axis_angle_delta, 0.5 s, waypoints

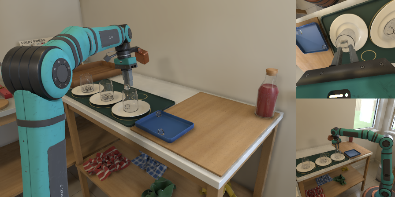R 674 244 148, -3 -14 -99, 13 98 -15, 21. Camera -60 -451 500, 72 57 -40, 61 -79 -4

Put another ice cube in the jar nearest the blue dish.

position: -0.5 -0.9 -6.3; gripper: 1.8
